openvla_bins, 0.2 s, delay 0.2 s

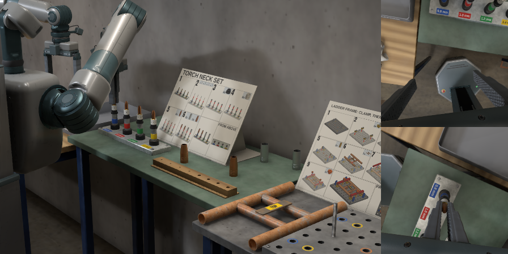R -309 -107 2510, 0 96 29, 58 -24 78, 12. L -469 -152 2308, 1 96 29, 83 15 -53, 128. Base. Camera 757, -1 -96 -29

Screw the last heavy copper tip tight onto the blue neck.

128 128 128 128 126 127 54 128 128 128 128 128 128 255 128 128 128
